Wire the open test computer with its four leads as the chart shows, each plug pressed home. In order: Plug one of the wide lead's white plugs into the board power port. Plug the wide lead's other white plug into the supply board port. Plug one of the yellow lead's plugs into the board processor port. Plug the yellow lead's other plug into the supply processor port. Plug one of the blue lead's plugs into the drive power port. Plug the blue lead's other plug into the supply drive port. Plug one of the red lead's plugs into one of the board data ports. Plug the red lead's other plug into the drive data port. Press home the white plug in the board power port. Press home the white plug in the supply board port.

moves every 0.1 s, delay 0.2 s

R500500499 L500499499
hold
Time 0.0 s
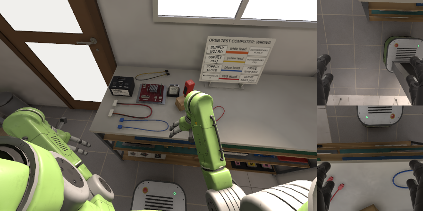C555 R532654314500600500400500509126t518426647i518574647m482574647r482426647e547619244 L396654296500600500600500491126t518574647i518426647m482426647r482574647e449619248

L501500499
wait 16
B500501499
B500505498
B499510495
B499515492
B499520489
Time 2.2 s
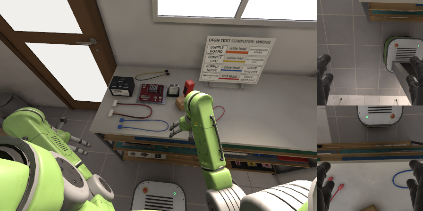C555 R531654314500600500400500509126t518426647i518574647m482574647r482426647e547619244 L396653296500600500600500491126t518574647i518426647m482426647r482574647e449619248

R498499499 B499525487
B499530485
B499535482
B499539479
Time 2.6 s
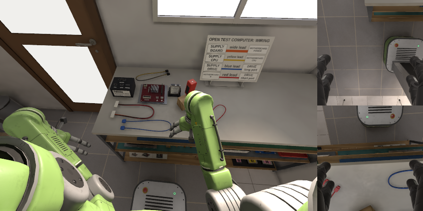C555 R532654314500600500400500509126t518426647i518574647m482574647r482426647e548619244 L396653296500600500600500491126t518574647i518426647m482426647r482574647e450619248

B498543477
B498547476
B499551474
B499555471
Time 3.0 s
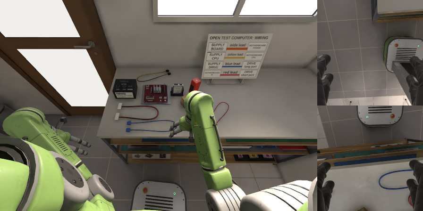C555 R532654314500600500400500509126t518426647i518574647m482574647r482426647e549618244 L396653296500600500600500491126t518574647i518426647m482426647r482574647e451619248

B499558470
B498561468
B498563467
B498565466
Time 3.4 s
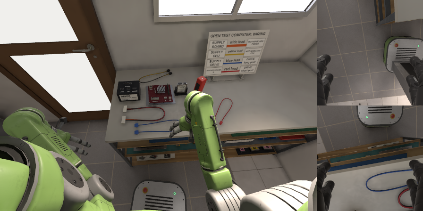C555 R532654314500600500400500509126t518426647i518574647m482574647r482426647e550619244 L396653297500600500600500491126t518574647i518426647m482426647r482574647e452619248

B499567465
B499569464
B498570464
B498571463
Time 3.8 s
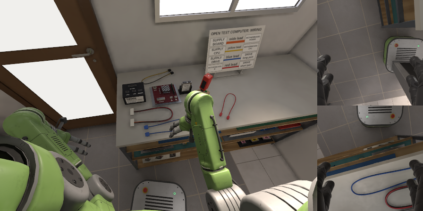C555 R532654314500600500400500509126t518426647i518574647m482574647r482426647e547619244 L396653297500600500600500491126t518574647i518426647m482426647r482574647e449619249

B499571463
B499571463
B498571463
B498570463
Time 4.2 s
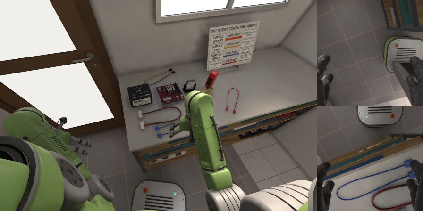C555 R532654314500600500400500509126t518426647i518574647m482574647r482426647e551619245 L396654297500600500600500491126t518574647i518426647m482426647r482574647e453619248

B499569464
B499567465
B499566466
B498563467
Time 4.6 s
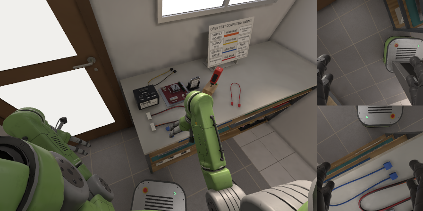C555 R532654314500600500400500509126t518426647i518574647m482574647r482426647e551619244 L396654297500600500600500491126t518574647i518426647m482426647r482574647e453619248

B498561468
B498558470
B499555472
B499551473
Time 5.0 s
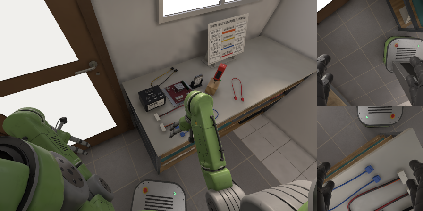C555 R532654314500600500400500509126t518426647i518574647m482574647r482426647e550619244 L396654296500600500600500491126t518574647i518426647m482426647r482574647e452619248

B499547475
B498543477
B498539480
B499535482
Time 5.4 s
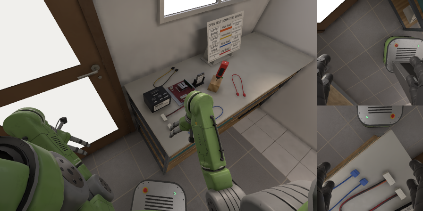C555 R532654314500600500400500509126t518426647i518574647m482574647r482426647e550619244 L396654296500600500600500491126t518574647i518426647m482426647r482574647e452619248

B499530484
B499526486
B499521489
B500516492
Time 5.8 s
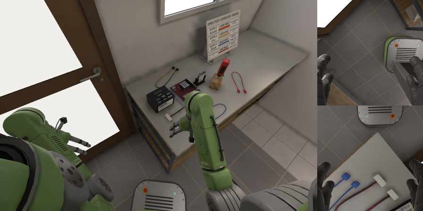C555 R532654314500600500400500509126t518426647i518574647m482574647r482426647e549619244 L396654296500600500600500491126t518574647i518426647m482426647r482574647e451619248

B500510495
hold
hold
hold
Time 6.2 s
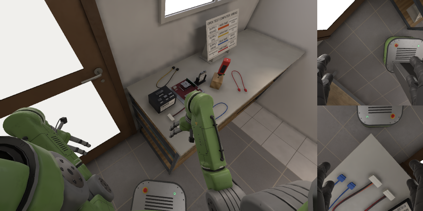C555 R533654314500600500400500509126t518426647i518574647m482574647r482426647e548619243 L397654296500600500600500491126t518574647i518426647m482426647r482574647e450619248

L501499499
hold
hold
R499499501504500500500t500504500i500496500m500496500r500504500 L499498501504500500500t500496500i500504500m500504500r500496500
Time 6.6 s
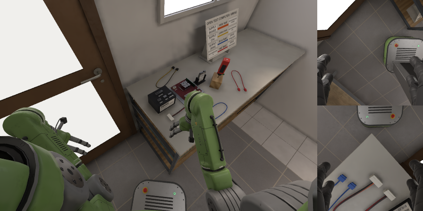C555 R532654314500600500400500509126t518426647i518574647m482574647r482426647e547619244 L396653297500600500600500491126t518574647i518426647m482426647r482574647e449619248

R501498503508500499500t500509500i500491500m500491500r500509500 L501494504509500499500t500490500i500510500m500510500r500490500
R502496507515500498500t500512500i500489500m500489500r500511500 L502489507517500498500t500488500i500512500m500512500r500488500
R502495510521500498500t500510500i500489500m500489500r500511500e505521480 L502486510523501498500t500490500i500511500m500511500r500489500e502510498
R501496514524499498500t500507500i500489500m500489500r500511500 L503486512524504499500t500493500i500511500m500511500r500489500
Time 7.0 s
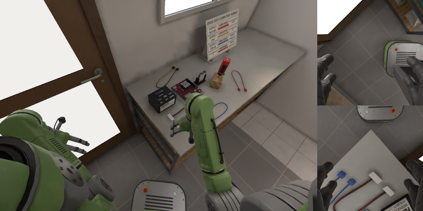C555 R532653315501600507400500509117t518433647i518567647m482567647r482433647e548621242 L396652298501600508600500491117t518566647i518434647m482434647r482566647e450620248

R500498516523496499500t500505500i500489500m500489500r500511500 L506488513521509500500t500495500i500511500m500511500r500489500
R501502515513486500500t500505500i500489500m500489500r500511500 L509493514513518504500t500495500i500511500m500511500r500489500
R501507512502477500500t500506499i500489499m500489499r500511499e500505498 L511499514505526507500t500494500i500511499m500511499r500489499e497509501
R502509510496472499500t500507500i500489495m500489495r500511495e497495508 L514503514501530509500t500493500i500511494m500511494r500489494e497503501
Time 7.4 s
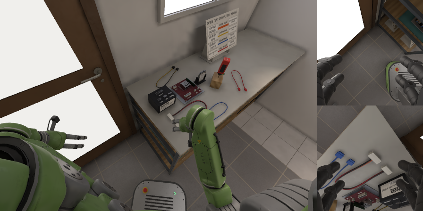C555 R532651321503594535400500507096t518442647i518555647m482555647r482445647e549630236 L397647304504593535599502485096t518557647i518446647m482446647r482554647e452626247

R503508509495470499500t500508500i500492494m500492494r500508494 L514503514500531509500t500492500i500507496m500507496r500493496
R503506508495470499500t500509498i500495494m500495494r500505494 L514502513500531509500t500491498i500505494m500505494r500495494
R503506507495470498500t500509494 L514502512500531510500t500491494
R503505507496470497500t500504498i500496499m500496499r500504499 L515502511501530510500t500496498i500504499m500504499r500496499
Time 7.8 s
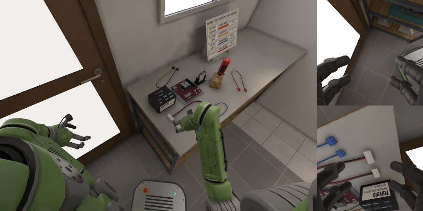C555 R533655326489595531406500465071t518452647i518540642m482540642r482460642e549631237 L403648310508593536581515443072t518547647i518460642m482460642r482540642e452628246

R503505508496470496500t500512501i500482495m500482495r500518495 L514503511501530509500t500488501i500518495m500518495r500483495
R502505508496470496500t500503497i500501500m500501500r500499500 L514502511501531509500t500497497i500499500m500499500r500501500e497501503
R501504509496470496500t500508497i500493498m500493498r500507498 L514502511501531509500t500492497i500508498m500508498r500492498e496505505
R501505509497471495500t500496496i500510501m500510501r500490501 L514502510502530508500t500504496i500490501m500490501r500509501e495508506
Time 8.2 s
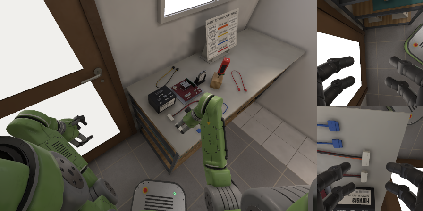C555 R533658329483597518429500429049t518464644i518529638m482529638r482471638e548627246 L409649315511594533547524415049t518536645i518471638m482471638r482530638e451626247

R501505509498471495500 L513503510502530508500t500504498e495507507
R501505508499470495500i500507501m500507501r500493501e499494510 L513503509502531508500e496503505
R500504509499470495500 L514502509502531508500
R500504509499470494500 L515502508502531508500
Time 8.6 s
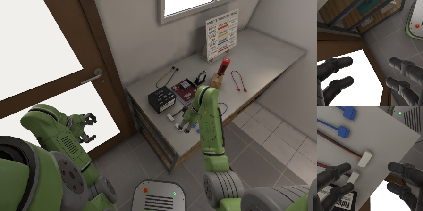C555 R534661333484598506464500407059t518462640i518537639m482537639r482463639e548622254 L415651319513595530503530405058t518538640i518463639m482463639r482536639e449630248

R499504510500470494500 L515503509502531508500
R498505509501470495500 L514503509502531508500
R498505509502471495500 L514503508502531507500
R498507509502471495500 L514502508502531507500
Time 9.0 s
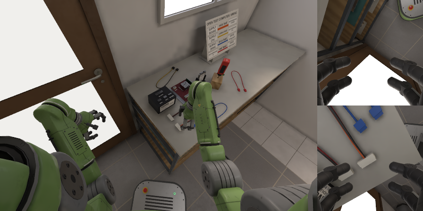C555 R534663337491600499507500400061t518461640i518538639m482538639r482462639e546618262 L421653323514596526458529414061t518539640i518462639m482462639r482538639e449629250

R497511508502473495500 L515502508503531507500
R497515507502477496500 L515502508503531507500
R498517505502483497500 L514503507503531507500
R499516502502491499500 L514503507503531506500
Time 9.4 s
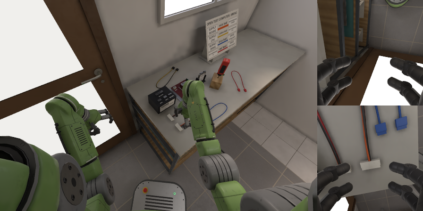C555 R533667341498600498545499411061t518461640i518538639m482538639r482462639e545616266 L427654327515596522422525442061t518539640i518462639m482462639r482538639e448627251

R500512500 L515503507503531506500
R501506499501500500500 L515502507503530506500
L515502506502531506500
R500499499 L515502506502531506500
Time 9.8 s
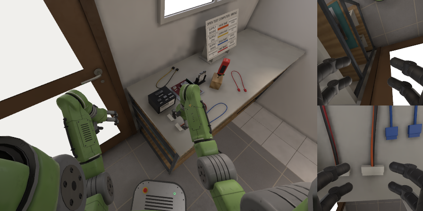C555 R533673342500600500555500417061t518461640i518538639m482538639r482462639e544619266 L432656330515597519403518483061t518539640i518462639m482462639r482538639e448625252

L515503506503531506500
L515503506503531505500
L515503506503531505500
L515502506503531505500
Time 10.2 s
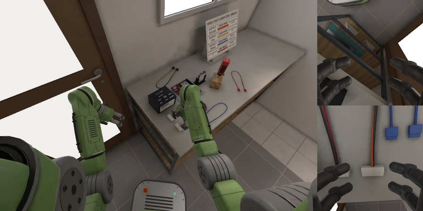C555 R533674342500600500555500417061t518461640i518538639m482538639r482462639e544619266 L438657333514598515404510527061t518539640i518462639m482462639r482538639e448623254

L515502505503531505500
L514503505503531505500
L515503505502531504500
L515503505502532504500
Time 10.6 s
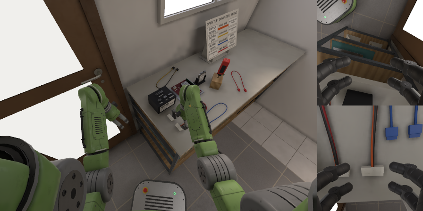C555 R532674342500600500555500417061t518461640i518538639m482538639r482462639e544619266 L444658336513598512425502566061t518539640i518462639m482462639r482538639e448622256

L515503505503532504500
L515503504503531504500e502503506
L515502504503531504500e502504508
L515503504502531504500
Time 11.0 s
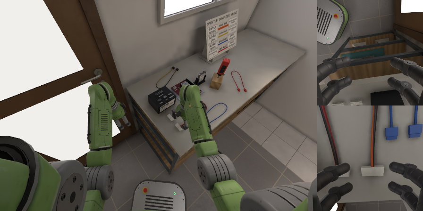C555 R532674342500600500555500417061t518461640i518538639m482538639r482462639e544619266 L450660338512599510462496592061t518539640i518462639m482462639r482538639e449620258

L516502505502532503500
L516503504502532503500
L515503504502531503500e503500506
L515503503502531503500e503501507
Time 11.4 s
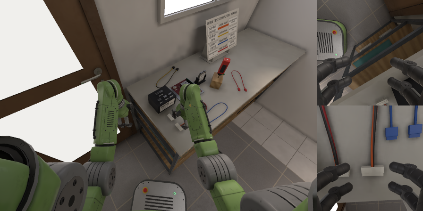C555 R532672342500600500555500417061t518461640i518538639m482538639r482462639e544619266 L457660340511599507507492599061t518539640i518462639m482462639r482538639e450619261

L516503503502531503500
L515503503502531503500
L515503503502532503500
L515503503501532503500
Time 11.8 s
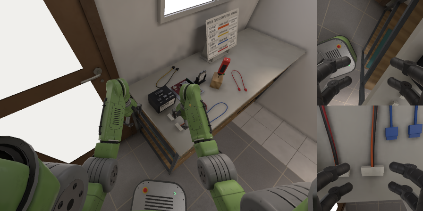C555 R532672342500600500555500417061t518461640i518538639m482538639r482462639e544618266 L463662342509600505549492587061t518539640i518462639m482462639r482538639e451618264

L516503503501531502500
L515504502501531502500
L515503502502531502500
L515503502501531502500
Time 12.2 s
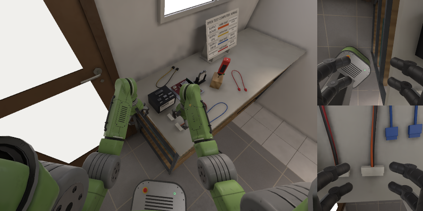C555 R532672342500600500555500417061t518461640i518538639m482538639r482462639e544618266 L469663343506600503583493556061t518539640i518462639m482462639r482538639e453616267

L516504502501531502500
Re500499501 L515504502501531502500e506502508
L515505502501531502500
L515505502501531502500
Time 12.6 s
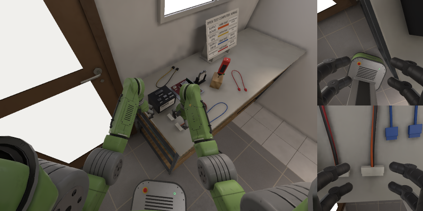C555 R532672342500600500555500417061t518461640i518538639m482538639r482462639e544618266 L476665345504600501599496514061t518539640i518462639m482462639r482538639e455614269

L515506501500530502500
L514507501500529501500
L513507501500527501500
L510508500500522501500
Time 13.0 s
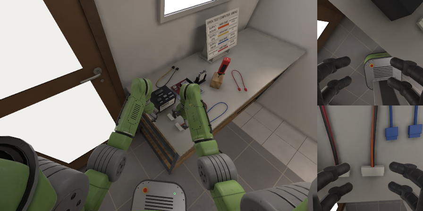C555 R532672342500600500555500417061t518461640i518538639m482538639r482462639e544618266 L481667346501600500596499471061t518539640i518462639m482462639r482538639e457614272

L507508500500516501500
L504507500500509500500
L502504500
L500502499
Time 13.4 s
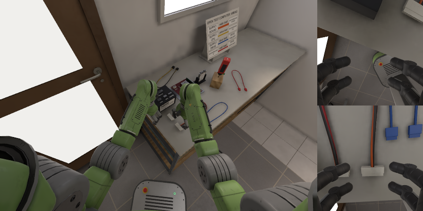C555 R532672342500600500555500417061t518461640i518538639m482538639r482462639e544618266 L485671346500600500583500445061t518539640i518462639m482462639r482538639e459614274

hold
hold
hold
hold
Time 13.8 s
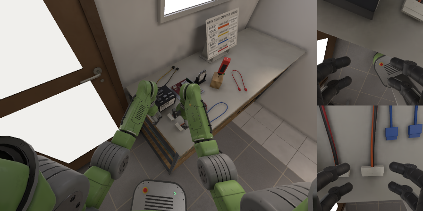C555 R532672342500600500555500417061t518461640i518538639m482538639r482462639e544618266 L486672346500600500583500444061t518539640i518462639m482462639r482538639e459614274

L500499499500501500500
R500499498
L500499498
L500499498
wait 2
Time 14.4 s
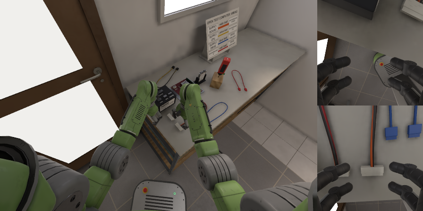C555 R532672341500600500555500417061t518461640i518538639m482538639r482462639e544618265 L486672346500600500582500443061t518539640i518462639m482462639r482538639e459614274

R501505499500499500500
R502512499
R503520498
R504523498
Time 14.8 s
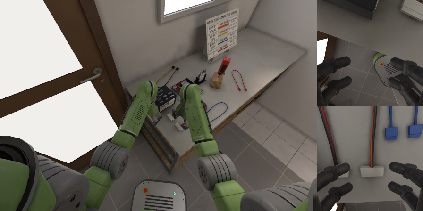C555 R533673341500600500556500417061t518461640i518538639m482538639r482462639e544618265 L486672346500600500582500443061t518539640i518462639m482462639r482538639e459614274

R503522498
R502518499
R501513499
R500508499
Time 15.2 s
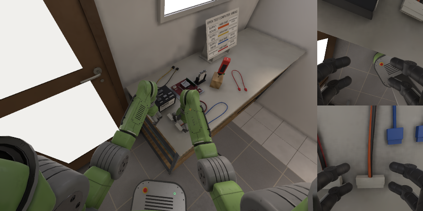C555 R534682341500600500556500417061t518461640i518538639m482538639r482462639e544622265 L486672346500600500582500443061t518539640i518462639m482462639r482538639e459614274

hold
hold
R500500499500499500500
hold
hold
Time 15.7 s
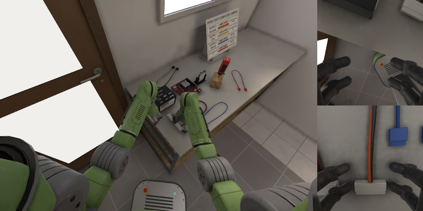C555 R534685341500600500556500417060t518461639i518538639m482538639r482462639e544623265 L486672346500600500582500443061t518539640i518462639m482462639r482538639e459614274

R500502499t500502497i500498496m500498496r500502496
R500503499t500508492i500492491m500492491r500508491
R500503498t500512492i500488492m500488492r500512492
Ri500489496m500494498r500506498
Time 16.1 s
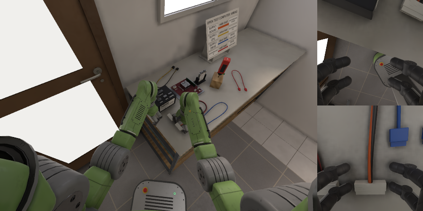C555 R534685341500600500557500418059t518462639i518537638m482537638r482463638e544623265 L486672346500600500582500443061t518539640i518462639m482462639r482538639e459614274

Ri500497499m500502502r500498502
Rt500502500i500497500
Rt500502500i500498500
Rt500493504i500496499m500496499r500504499
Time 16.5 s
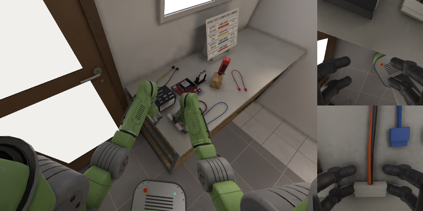C555 R534686341500600500557500418036t518474631i518526631m482534634r482466634e544624264 L486672346500600500582500443061t518539640i518462639m482462639r482538639e459614274

Rt500504499i500485494m500478490r500522490
Rt500515491i500472485m500468482r500532482
Rt500522486i500470481m500463477r500537477
Rt500514492i500480489
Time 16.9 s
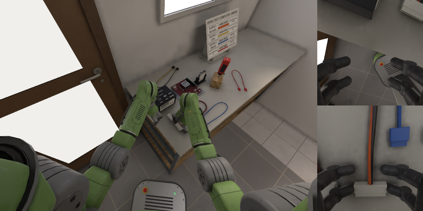C555 R534686341500600500557500418032t518472633i518520629m482532633r482468633e544624264 L486672346500600500582500443061t518539640i518462639m482462639r482538639e459614274

Rt500504499i500494500m500465480r500535480
Rt500502501i500496502m500467483r500533483
Rt500490505i500524510m500492499r500508499
Ri500524509m500490499r500510499
Rm500488498r500512498
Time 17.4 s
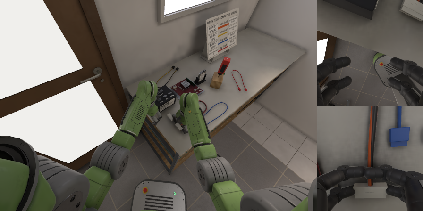C555 R534686341500600500557500418000t518486626i518500621m482531631r482469631e544624264 L486672346500600500582500443061t518539640i518462639m482462639r482538639e459614274

Rm500486497r500514497
R500498499m500484496r500515496 Lt500501502i500498503m500498503r500503503
R500492499m500483495r500517495 Lt500505507i500492508m500492508r500508508
R500484499m500482494r500518494 L501499499t500513506i500487507m500487507r500513507
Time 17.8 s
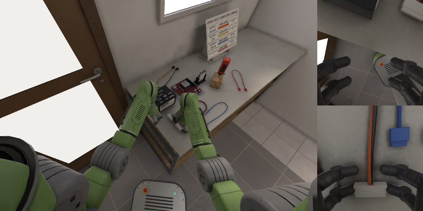C555 R534686341500600500557500418029t518477630i518522630m482532633r482468633e544624264 L486672346500600500582500443061t518539640i518462639m482462639r482538639e459614274

R503471498500497500500m500480493r500520493 L506497501t500511504
R507462496500492500500m500479492r500521492 L512493502
R515467492500485500500m500478491r500523491 L522483505501503500500
R522478489500478500500m500476491r500524491 L531473507501506500500
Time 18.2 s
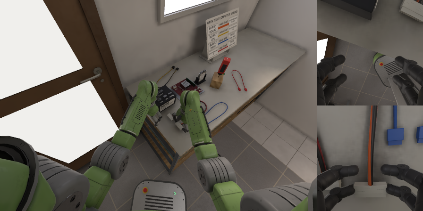C555 R535680341500600500558500418031t518477630i518523630m482532633r482468633e545621264 L486671346500600500582500443085t518550646i518449646m482449646r482550646e460614274

R528488486499475500500m500475490r500525490 L538467508500510500500
R530492484499474499500m500474489r500526489 L542467509500512500500
R534494482500476499500m500473488r500527488 L545477510500514500500
R536494480500479499500m500472487r500528487 L547492510500516499500
